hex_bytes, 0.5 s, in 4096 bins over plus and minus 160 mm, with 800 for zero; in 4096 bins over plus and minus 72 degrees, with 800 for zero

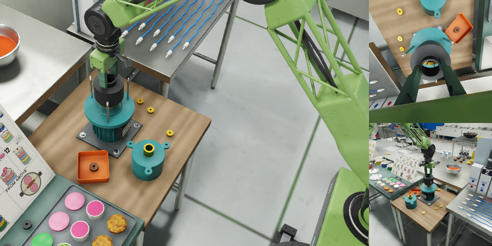R -118 925 870, 0 100 0, -45 0 -89, 45. Base. Camera 1190, 10 78 62, 99 -12 0

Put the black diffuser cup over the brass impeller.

7FF80087F800800800A84800800800
